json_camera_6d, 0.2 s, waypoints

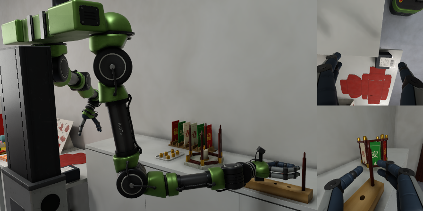R 483 228 1079, 100 -2 -9, -9 14 -99, 32, tips 0 -25 145, 12 24 147, -12 24 147. L -448 169 1951, 3 99 14, -71 12 -70, 126, tips 0 75 145, 12 -74 147, -12 -74 147. Base. Camera 509, -3 -99 -14
{"right": {"position": [0.483, 0.228, 1.079], "rotation": [-0.036, -0.989, -0.141, -0.089, 0.143, -0.986], "gripper": 0.032, "thumb": [0.000, -0.025, 0.145], "index": [0.012, 0.024, 0.147], "middle": [-0.012, 0.024, 0.147]}, "left": {"position": [-0.448, 0.169, 1.951], "rotation": [0.706, 0.072, -0.705, -0.708, 0.121, -0.696], "gripper": 0.126, "thumb": [0.000, 0.075, 0.145], "index": [0.012, -0.074, 0.147], "middle": [-0.012, -0.074, 0.147]}, "base": [0.000, 0.000, 0.000]}

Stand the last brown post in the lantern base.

{"right": {"position": [0.507, 0.228, 1.076], "rotation": [-0.034, -0.989, -0.141, -0.089, 0.143, -0.986], "gripper": 0.032, "thumb": [0.000, -0.025, 0.145], "index": [0.012, 0.024, 0.147], "middle": [-0.012, 0.024, 0.147]}, "left": {"position": [-0.448, 0.169, 1.951], "rotation": [0.706, 0.072, -0.705, -0.708, 0.120, -0.696], "gripper": 0.126, "thumb": [0.000, 0.075, 0.145], "index": [0.012, -0.074, 0.147], "middle": [-0.012, -0.074, 0.147]}, "base": [0.000, 0.000, 0.000]}
